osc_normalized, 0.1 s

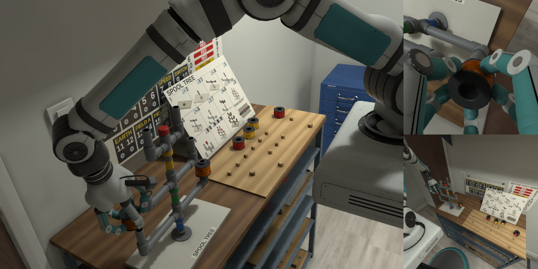R 522 362 225, 0 -29 -96, 56 79 -24, 43, tips 0 -30 147, 29 -9 146, 18 25 147, -17 24 146, -27 -8 147. Base. Camera 12 757 767, 51 -70 -50, -84 -54 -10

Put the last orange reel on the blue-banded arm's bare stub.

[0.000, -0.025, -0.047, 0.000, 0.000, 0.000, 0.63, 0.000, 0.000, 0.000, 0.000, 0.000, 0.000, 0.000, 0.000, 0.000, 0.000, 0.000, 0.000, 0.000, 0.000, 0.000, 0.000, 0.000, 0.000]
